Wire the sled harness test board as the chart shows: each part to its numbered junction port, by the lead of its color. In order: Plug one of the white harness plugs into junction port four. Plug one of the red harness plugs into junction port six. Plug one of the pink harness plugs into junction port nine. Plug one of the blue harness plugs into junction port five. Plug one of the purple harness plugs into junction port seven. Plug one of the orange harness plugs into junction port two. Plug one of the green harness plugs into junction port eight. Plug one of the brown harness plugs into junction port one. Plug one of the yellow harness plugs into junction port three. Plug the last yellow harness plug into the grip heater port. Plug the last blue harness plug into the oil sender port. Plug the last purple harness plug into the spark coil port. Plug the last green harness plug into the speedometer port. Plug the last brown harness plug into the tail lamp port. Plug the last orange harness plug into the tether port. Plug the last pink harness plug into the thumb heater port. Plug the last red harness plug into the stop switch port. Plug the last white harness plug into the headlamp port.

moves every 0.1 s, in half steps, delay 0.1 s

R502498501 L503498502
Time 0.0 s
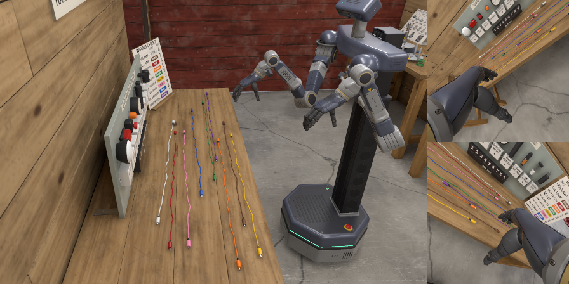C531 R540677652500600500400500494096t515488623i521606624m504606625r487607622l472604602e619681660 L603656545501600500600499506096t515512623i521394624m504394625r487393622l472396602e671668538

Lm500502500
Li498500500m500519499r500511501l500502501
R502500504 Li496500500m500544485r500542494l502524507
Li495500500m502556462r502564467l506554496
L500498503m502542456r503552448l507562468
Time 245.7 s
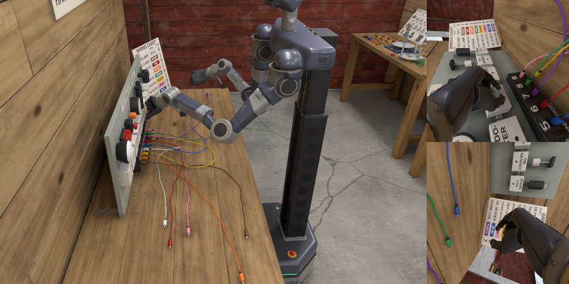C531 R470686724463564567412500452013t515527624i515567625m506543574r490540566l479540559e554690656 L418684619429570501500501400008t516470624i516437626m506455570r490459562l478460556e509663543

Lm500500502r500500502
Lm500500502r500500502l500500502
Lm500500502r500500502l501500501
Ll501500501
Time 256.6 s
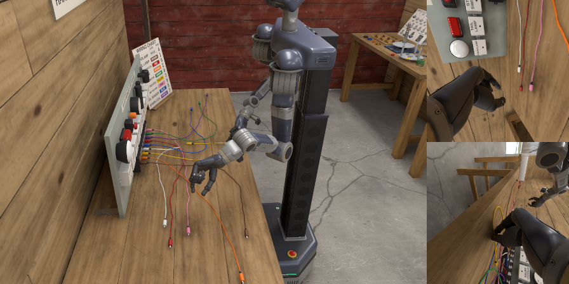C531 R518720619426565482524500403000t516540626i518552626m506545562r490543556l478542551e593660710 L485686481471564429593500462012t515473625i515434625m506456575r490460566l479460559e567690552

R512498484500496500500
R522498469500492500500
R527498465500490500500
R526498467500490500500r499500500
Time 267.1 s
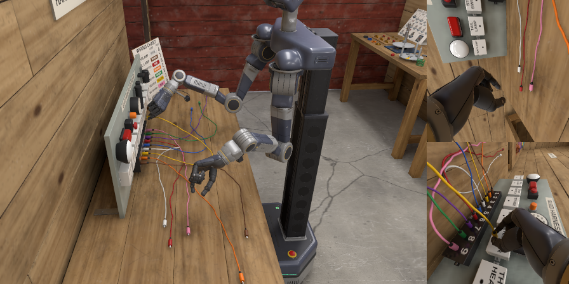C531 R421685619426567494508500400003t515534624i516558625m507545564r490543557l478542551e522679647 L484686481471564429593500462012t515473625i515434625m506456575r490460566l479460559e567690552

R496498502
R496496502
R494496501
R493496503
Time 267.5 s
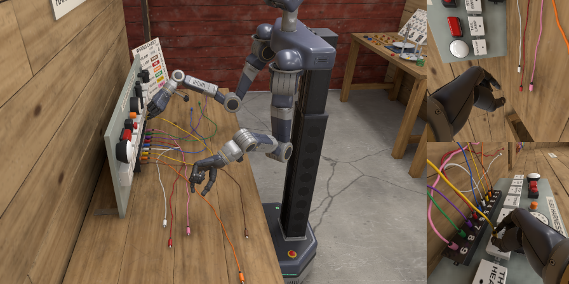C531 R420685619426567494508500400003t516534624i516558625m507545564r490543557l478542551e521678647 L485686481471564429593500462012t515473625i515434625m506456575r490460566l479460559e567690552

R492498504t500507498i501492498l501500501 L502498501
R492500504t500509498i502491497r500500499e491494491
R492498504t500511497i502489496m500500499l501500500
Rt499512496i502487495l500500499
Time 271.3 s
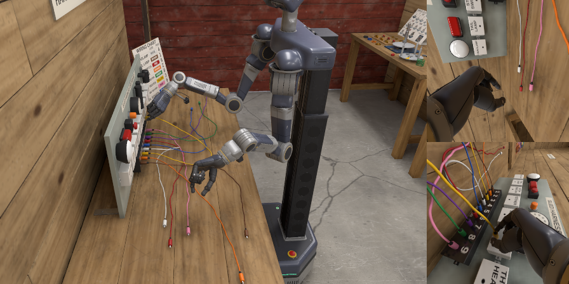C531 R419686620424564494508500400005t515532624i516561626m506543574r490540566l479539560e524680647 L484686481471564429593500462012t515473625i515434625m506456575r490460566l479460559e567690552

Rt500504500i500496500
Rt501506498i501492497
Rt502519493i504480492m500500498r500500498l500500498
Rt504530486i506469484m500500497r500500497
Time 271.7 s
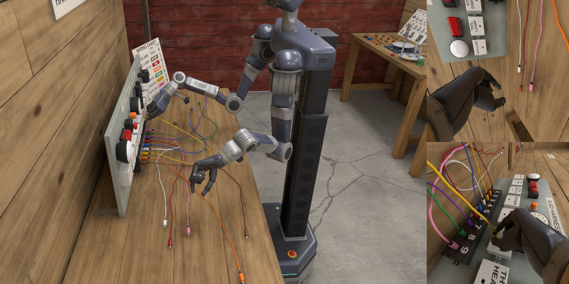C531 R419686620424564494508500400002t515534624i516559626m506543574r490540566l479539560e524680647 L485686481471564429593500462012t515473625i515434625m506456575r490460566l479460559e567690552

Rt504532484i506468482l501500497
Rt504532484i505467482m500500497r500500497
R502496501m500500497r500500497l501500497
R499496502t505531485m500500497
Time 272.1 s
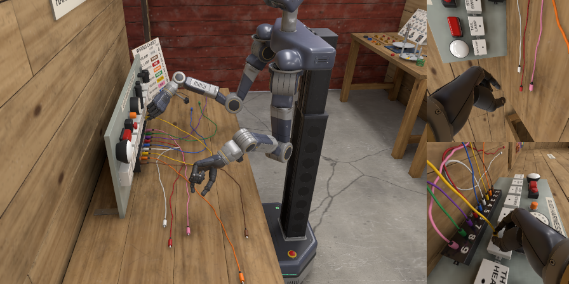C531 R419686620424564494508500400000t515536623i517558625m506543570r490540562l479539557e523680647 L484686481471564429593500462012t515473625i515434625m506456575r490460566l479460559e567690552

R493496503m500500497r500500497l500500498
R490494503m500500497r500500497l500500498
R487494505
R483496507m500500497r500501498l500501498
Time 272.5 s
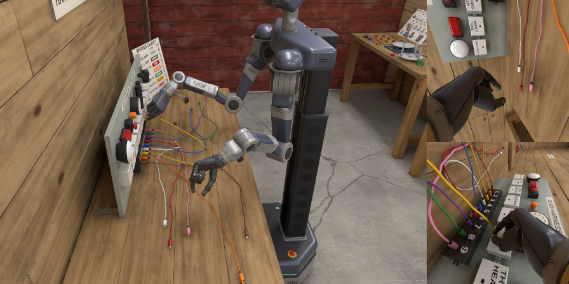C531 R419685620424565493508500400000t516536623i517558625m506543567r490540559l479539554e522679647 L485686481471564429593500462012t515473625i515434625m506456575r490460566l479460559e567690552

R480494508
R477494508
R476496510m500501498r499501499l500501499
R481496509
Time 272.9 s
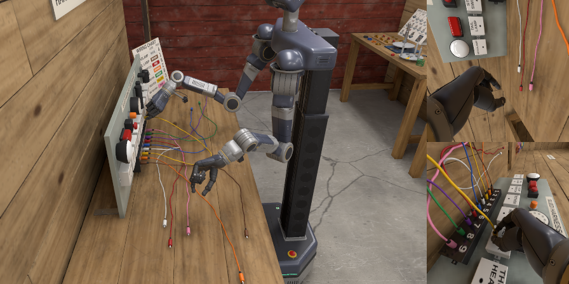C531 R417685619424565493509500400000t517536623i517558625m506543564r491540558l479540552e520678647 L485686481471564429593500462012t515473625i515434625m506456575r490460566l479460559e567690552

R481496509
Rm500501500r500501499l500501499
hold
hold
R491498506r500502499
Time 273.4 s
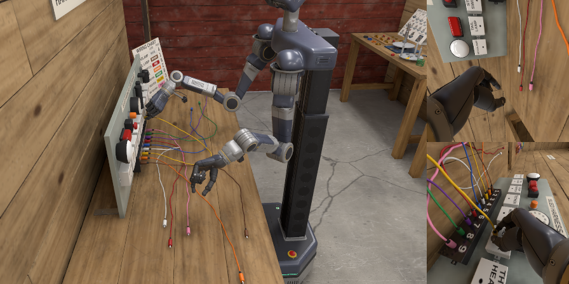C531 R417685619424565493509500400000t517536623i517558625m506545563r490542556l478542551e520678647 L485686481471564429593500462012t515473625i515434625m506456575r490460566l479460559e567690552

R500500503t501524490i504474488r500501500
R502500501t501508497i501491497
Rt501499500i500501500r500499500
Rt501498500i500502500r500499500
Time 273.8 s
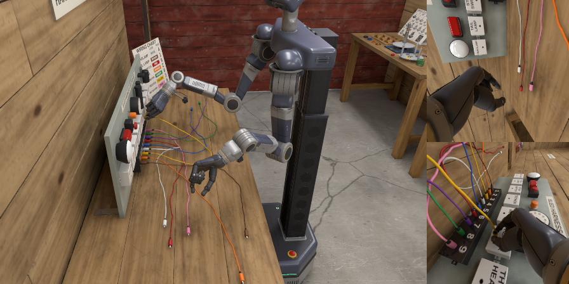C531 R418685619424564494508500400002t516535623i516559626m506545563r490543556l478542551e522679647 L484686481471564429593500462012t515473625i515434625m506456575r490460566l479460559e567690552

Rt501497500i500503500
Rt500497500i500503500
Rt500497500i500503500
Rm500499502r500500502l500499501
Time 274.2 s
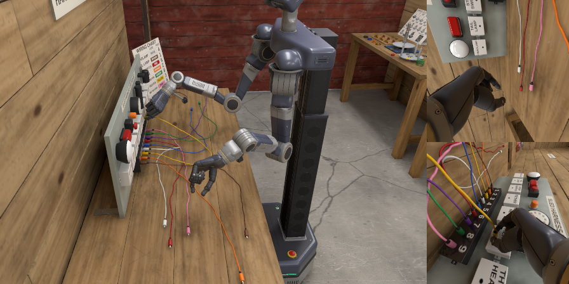C531 R417685619424564494508500400007t517532624i517563626m506545563r490542556l478542551e522679647 L484686481471564429593500462012t515473625i515434625m506456575r490460566l479460559e567690552

R503494502t499498501i499501500m500501504
R510478502m500500505r500499506l501498505
R518464503t498498501i499501500m500497505r500499504l500499503
R516472502m500498505l501499506
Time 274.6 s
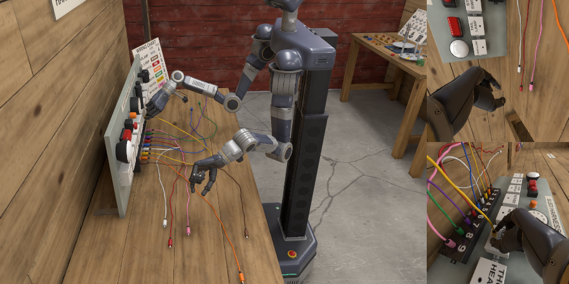C531 R419682620423564494508500400010t516530624i516564626m506545567r490541560l478540554e522679647 L484686481471564429593500462012t515473625i515434625m506456575r490460566l479460559e567690552

R509486501t499499500m500499505r500500502
Rm500501504l501499504
R502496501m500500502r500500502l500500502
Rm500500502r500500502l500500501
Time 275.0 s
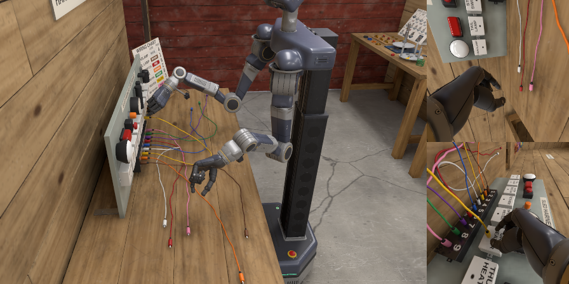C531 R420679620424564494508500400011t515529625i515565626m507543573r490541563l479539559e522678647 L485686481471564429593500462012t515473625i515434625m506456575r490460566l479460559e567690552

Rr500500502
R506498502500502500500t500499500i500501500r500500502
R533486506500512500500
R560476513500524500500
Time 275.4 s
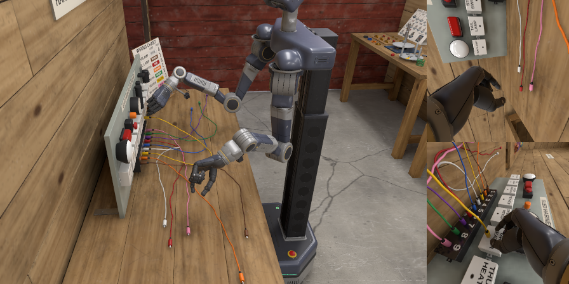C531 R421679620424564495506500400011t515528625i515566626m507543574r490541565l479539559e524680647 L484686481471564429593500462012t515473625i515434625m506456575r490460566l479460559e567690552

R568476528500532500500
R563484549500536500500
R550496575500536500500
R539506591500536500500
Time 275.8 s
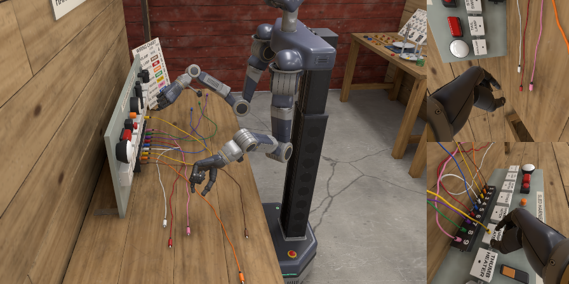C531 R435675628424564514482500402012t515528625i515566626m507543574r490541566l479539559e537686649 L485686481471564429593500462012t515473625i515434625m506456575r490460566l479460559e567690552

R532510596500538500500
R532508596500538500500
R534508597500536500500
R534510597500536500500
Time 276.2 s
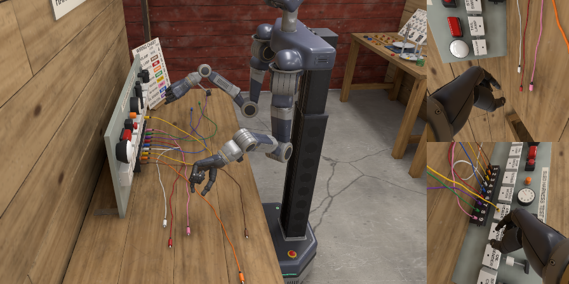C531 R443677650431564534455499411012t515528625i515566626m507543574r490541566l479539559e548689654 L484686481471564429593500462012t515473625i515434625m506456575r490460566l479460559e567690552

R532516596500538500500
R531522595500538500500
R531530595501538498500
R530534592503538500500
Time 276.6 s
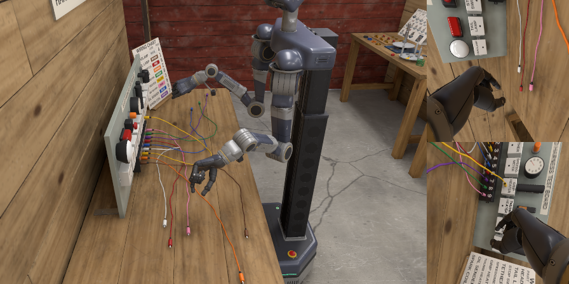C531 R450681672444564552431499427012t515528625i515566626m507543574r490541566l479539559e557690657 L485686481471564429593500462012t515473625i515434625m506456575r490460566l479460559e567690552

R530538590502536501500
R530540590500536500500
R529540591500538500500
R529542591500538500500
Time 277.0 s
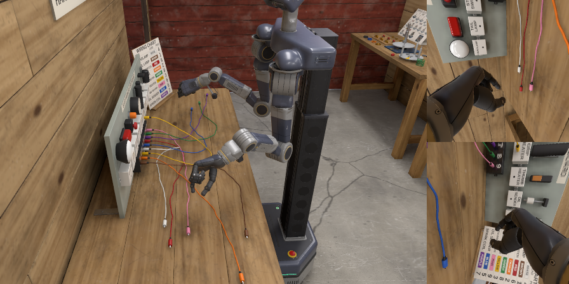C531 R457690693461564566414500450012t515528625i515566626m507543574r490541566l479539559e565690659 L485686481471564429593500462012t515473625i515434625m506456575r490460566l479460559e567690552

R529544587500536500500
R525544579502536501500
R517552559502536501500
R511558537500536500500
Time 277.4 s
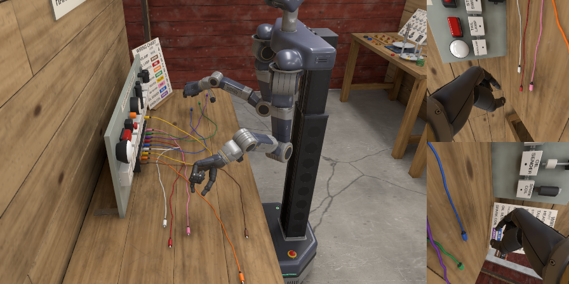C531 R463700712481564574403499476012t515528625i515566626m507543574r490541566l479539559e567690659 L485686481471564429593500462012t515473625i515434625m506456575r490460566l479460559e567690552

R503556517500532500500
R499548504500526500500
R500530500500516500500
R501512498
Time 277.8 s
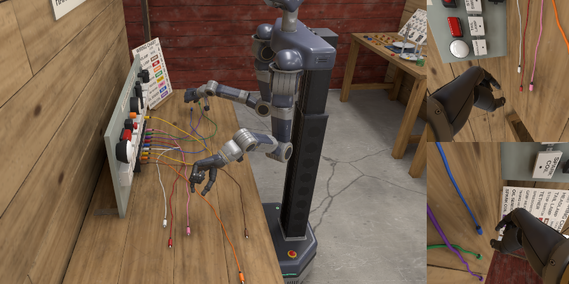C531 R465711715498564577400500498012t515528625i515566626m507543574r490541566l479539559e565690659 L484686481471564429593500462012t515473625i515434625m506456575r490460566l479460559e567690552

R501502498500502500500
hold
hold
R502500501
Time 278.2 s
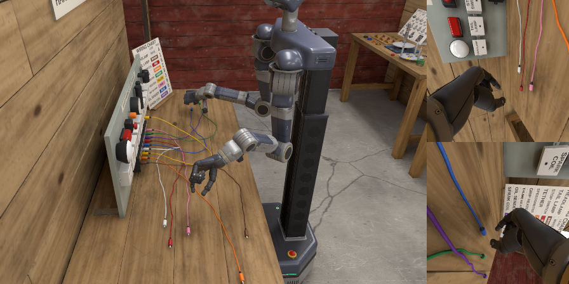C531 R464712715500564577400500500012t515528625i515566626m507543574r490541566l479539559e565690659 L484686481471564429593500462012t515473625i515434625m506456575r490460566l479460559e567690552

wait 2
R503514500
R503528500
R501532498500498500500
R501526498
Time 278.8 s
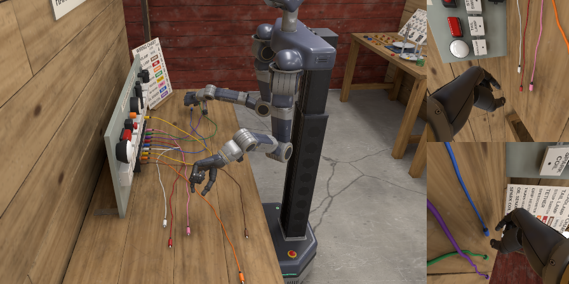C531 R465716715500564577400500499012t515528625i515566626m507543574r490541566l479539559e566690659 L485686481471564429593500462012t515473625i515434625m506456575r490460566l479460559e567690552

R503522500
R503516500
R502508501
hold
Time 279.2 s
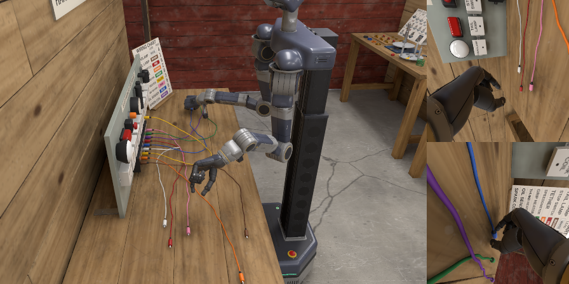C531 R465721715499564577400500499012t515527625i515566626m507543574r490541566l479539559e566690659 L484686481471564429593500462012t515473625i515434625m506456575r490460566l479460559e567690552

hold
Rt500505500i500495500
Rt500506500i500494500
Ri500493500
Rt501505500i501493500
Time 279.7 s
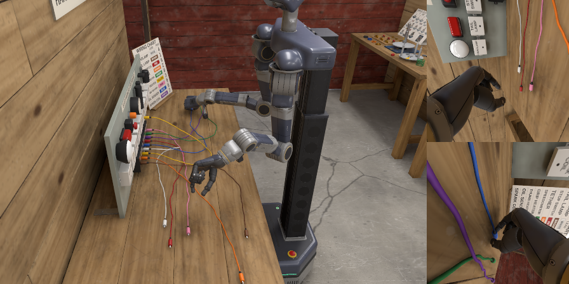C531 R464721715499564577400500499006t515532625i515562626m507543574r490541566l479539559e566690659 L484686481471564429593500462012t515473625i515434625m506456575r490460566l479460559e567690552

Rt500505500i501493500
Rt500503500i501493499
Rt501506498i502491497m500500499
Rt502512495i503485494m500500497r500500497l500500498
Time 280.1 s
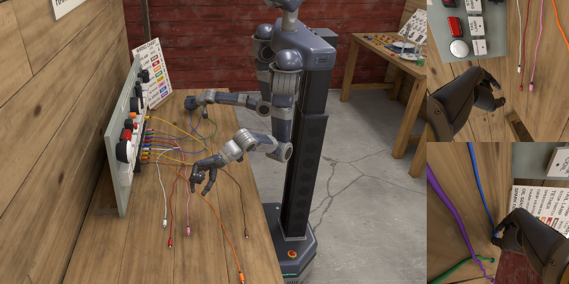C531 R464721715499564577400500499003t515533625i515559627m507543574r490541566l479539559e566690659 L485686481471564429593500462012t515473625i515434625m506456575r490460566l479460559e567690552

Rt502518493i503482492
Rt502517494m500500497l501500497
Rt502517494m500500497r500500497
Rt502515496i503485495m500500497l501501498
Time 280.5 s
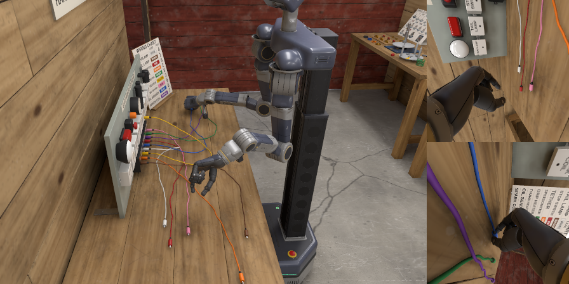C531 R464721715499564577400500499001t515534624i516557626m507543571r490540563l479539557e566690659 L485686481471564429593500462012t515473625i515434625m506456575r490460566l479460559e567690552

Rt502517495i503483494m500500497r500500497l500500498
Rt502517494m500500497r500500497l500500498
Ri503482493m500500497l500500498
R502498501m500500497r500501497l500501498
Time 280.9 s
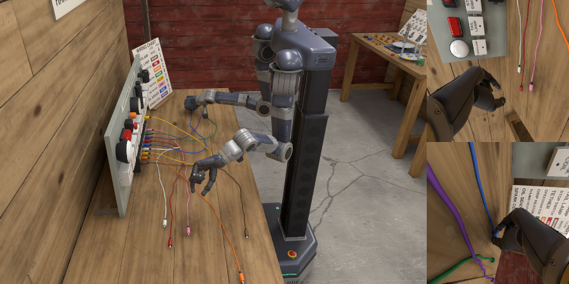C531 R465721715499564577400500499001t515535624i516558626m507543567r491540559l479540554e566690659 L485686481471564429593500462012t515473625i515434626m506456575r490460566l479460559e567690552

R502486501500498500500
R503470500500492500500t502514495i503484494m500500497r499501498l500501498
R504452501500484500500t501509497i501489496m500501498r499501499
R506438502500476500500t501508498i501491497l500501499
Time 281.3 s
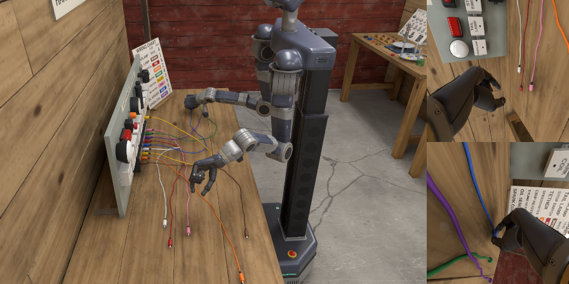C531 R464716715496564577400500494001t515534624i517558626m507544564r490541557l479541552e567690659 L484686481471564429593500462012t515473625i515434625m506456575r490460566l479460559e567690552

R506428502500470500500r500501500
R506424502500468500500t501510497
R503424502500466500500t501512496i501489496
R502424501500464500500t502514496i502488496r500501499
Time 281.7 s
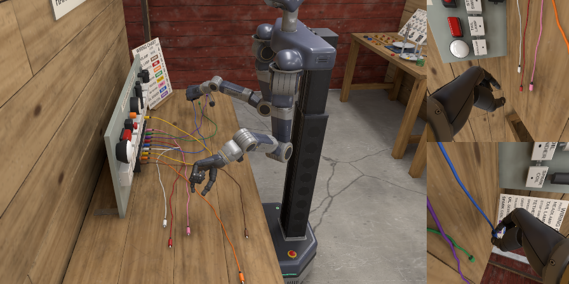C531 R465701715479564574404500472002t515534624i516558626m507544563r490542557l478542551e567690658 L485686481471564429593500462012t515473625i515434625m506456575r490460566l479460559e567690552

R497428493500464500500t502515495i502486495
R490436483500464500500t502516495i503484494
R480446469500464500500t502517494i502482493m500501499e435498488
R471456458500464500500i503482493e435494488
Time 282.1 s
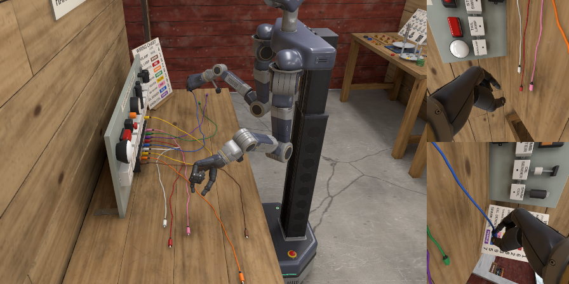C531 R462686712459564565415500447002t515534624i516558626m507544563r490543556l478542551e555690656 L485686481471564429593500462012t515473625i515434625m506456575r490460566l479460559e567690552

R464462450500464500500t502515495i503485494e434492493
R465462453500466500500t502516495i503483494
R463464452500466500500t502515495i502485494
R461466451499464502500t502513496i502487495
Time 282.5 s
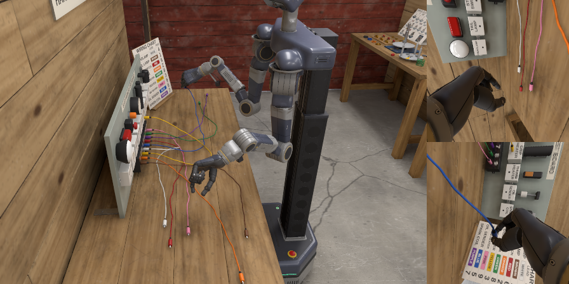C531 R454677701443564552433500426002t515534624i516558626m507545562r490543556l478542551e541688655 L484686481471564429593500462012t515473625i515434625m506456575r490460566l479460559e567690552

R462476449497464500500t501508498i501492498
R461486448498466499500t501510497i501490497
R458494446500466500500t501508498i501491498m500499501
R458500446500464500500r500500501
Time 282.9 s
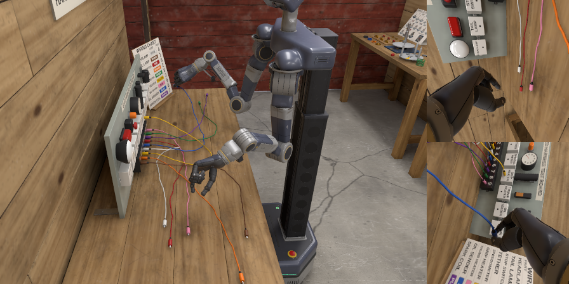C531 R444673688431564534455500411003t515534624i516558626m507545562r490543556l478542551e530684656 L484686481471564429593500462012t515473625i515434625m506456575r490460566l479460559e567690552

R458504446500464500500
R458506446500466500500
R457508450500466500500
R456510459499466502500e456474503
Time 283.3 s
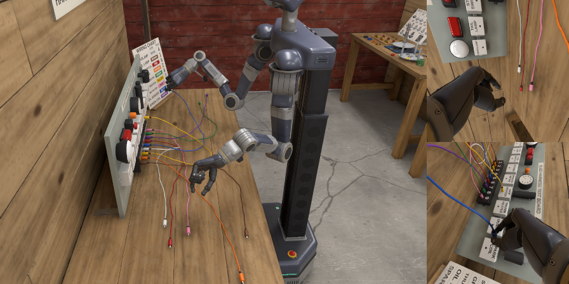C531 R434674675425564515481500402003t516534625i516558626m507544563r490543557l478542551e522680657 L484686481471564429593500462012t515473625i515434625m506456575r490460566l479460559e567690552

R456512472499468502500t501510497i502491496e454470507
R459512478500470500500t501509497i502491497
R464512485500480500500
R473510486500490500500
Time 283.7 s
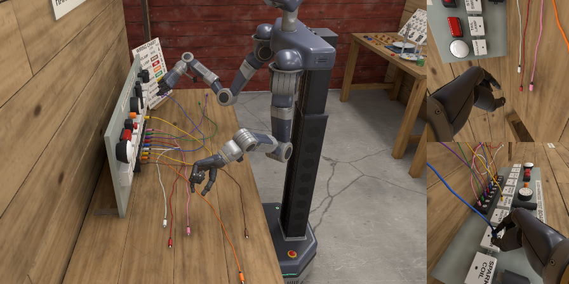C531 R423677669423564497504500400002t516534624i516558626m507545563r490543557l478542551e513674659 L484686481471564429593500462012t515473625i515434625m506456575r490460566l479460559e567690552

R486504492500496500500i501491497
R495500497
hold
R500500500
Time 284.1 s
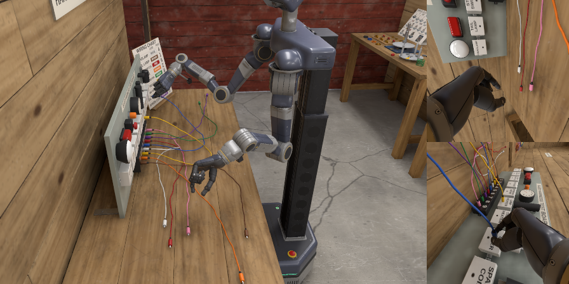C531 R420678667424564494507500400002t516534624i516558626m507545563r490543557l478542551e512673659 L485686481471564429593500462012t515473625i515434625m506456575r490460566l479460559e567690552

hold
hold
hold
hold
hold
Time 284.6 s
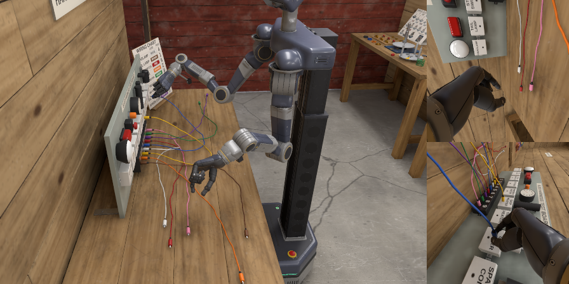C531 R420678667424564495507500400002t516534624i516558626m507545563r490543557l478542551e512673659 L484686481471564429593500462012t515473625i515434625m506456575r490460566l479460559e567690552

R498510499498498499500
R495520497500498497500
R494522498501498496500
R494522498
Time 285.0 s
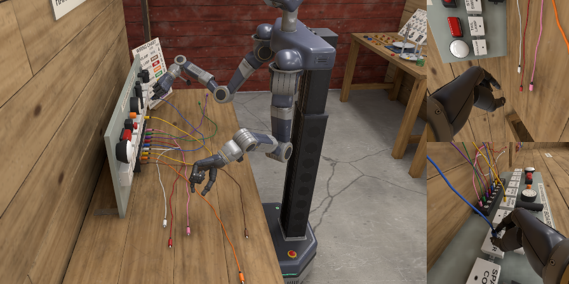C531 R419682666425566493508500400002t516534624i516558626m507545563r490543557l478542551e511673659 L484686481471564429593500462012t515473625i515434625m506456575r490460566l479460559e567690552

R493514500501500498500
R494506498
R496500499
R497500500
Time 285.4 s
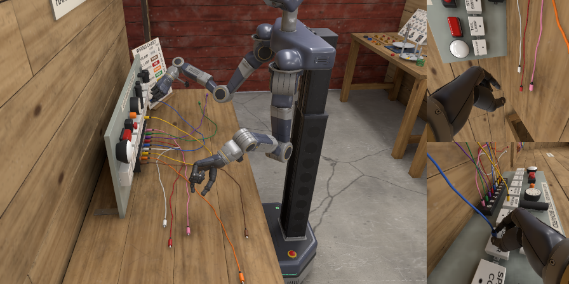C531 R417684666425566494508500400002t516534624i516558626m507545563r490543557l478542551e511672660 L484686481471564429593500462012t515473625i515434625m506456575r490460566l479460559e567690552

R497498500
R497498500
R496498502
R494498501
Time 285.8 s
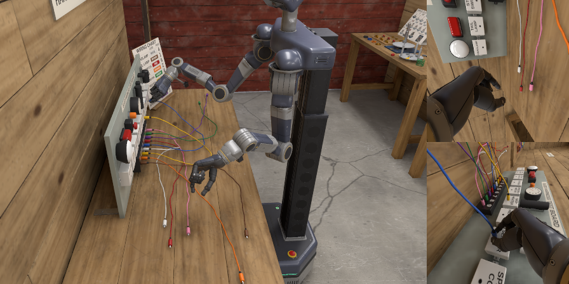C531 R416684666426566494508500400002t516534624i516558626m507545563r490543557l478542551e510672660 L484686481471564429593500462012t515473625i515434625m506456575r490460566l479460559e567690552

R494496501
R493496503
R493496503t500510497i501489496
R493498503t500512497i502488496r500500499
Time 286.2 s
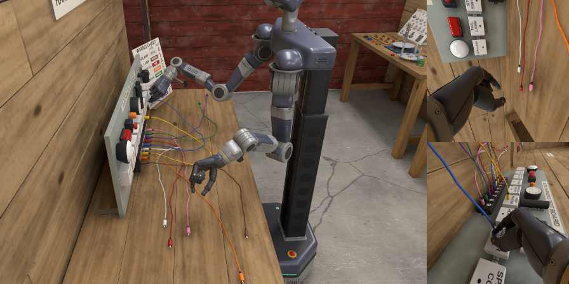C531 R415684666426567493509500400002t516534624i516558626m507545563r490543557l478542551e509671660 L485686481471564429593500462012t515473625i515434625m506456575r490460566l479460559e567690552

Rt500513496i502486495
R495498504t500515495i502485494
Rt500516495i502483494
Rt500517494i503482493m500501499
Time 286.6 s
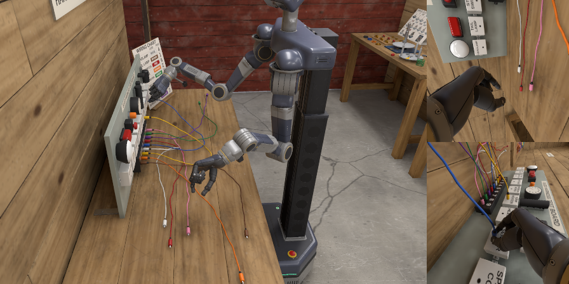C531 R415684666426567493509500400001t517535624i516558626m507545563r490543556l478542551e509670660 L485686481471564429593500462012t515473625i515434625m506456575r490460566l479460559e567690552

hold
R496500502
R494504501
R493504503
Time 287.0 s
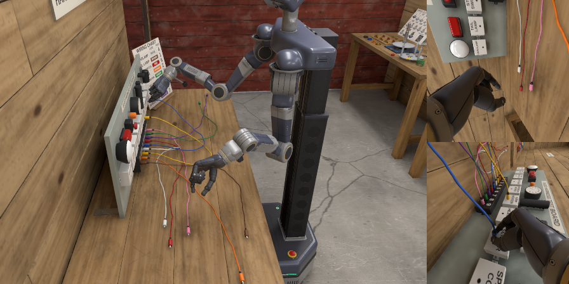C531 R414684666426567493509500400002t517535624i516558626m507546563r490543556l478542551e509671660 L485686481471564429593500462012t515473625i515434626m506456575r490460566l479460559e567690552

R493500503
hold
R493500503
hold
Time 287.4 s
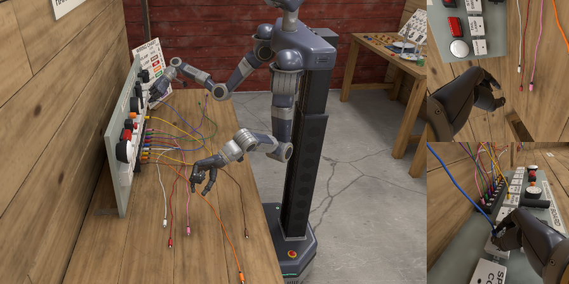C531 R414684666426567493509500400002t517535624i516558626m507546563r490543556l478542551e509670660 L485686481471564429593500462012t515473625i515434625m506456575r490460566l479460559e567690552

hold
R499498502
R502498501t499512496i502486495
R502498501t500504499i501495499
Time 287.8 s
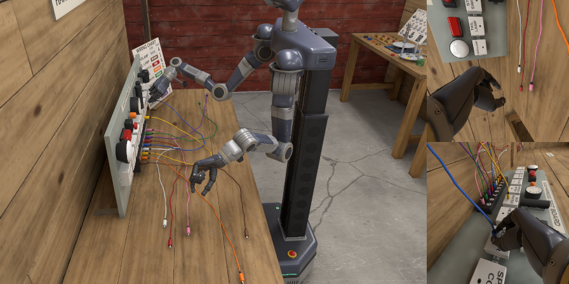C531 R414684666426567494509500400002t516535624i516558626m507546563r490543556l478542551e509671660 L484686481471564429593500462012t515473625i515434626m506456575r490460566l479460559e567690552

R502498501t500499500i500501500
Rt500498500i500502500
Rt500497500i499503500
Rt500497500i499503500
